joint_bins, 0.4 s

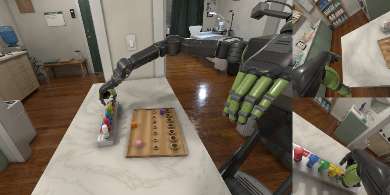R joints 100 47 -116 59 -102 47 -133, 665 -446 108, 3 -1 -100, 91 -41 3, 19, tips 15 23 124, 15 71 126, 6 44 73, -10 40 65, -21 39 59. L joints 114 41 -77 113 82 -98 71, 448 128 335, 0 0 -100, -100 0 0, 96, tips 15 12 123, 21 -106 124, 4 -106 125, -13 -107 122, -28 -104 102. Torso joints 451. Base. Camera 746 290 511, -33 -81 -48, -91 41 -6

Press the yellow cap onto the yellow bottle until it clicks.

109 88 152 32 184 155 47 50 128 128 128 128 128 128 128 128 128 128 128 129 128 128 128 128 128 128 128 128 128 128 255 128 128 128 128 128 128 128 128 128 128 128 128 128 128 128 128 128 128 128
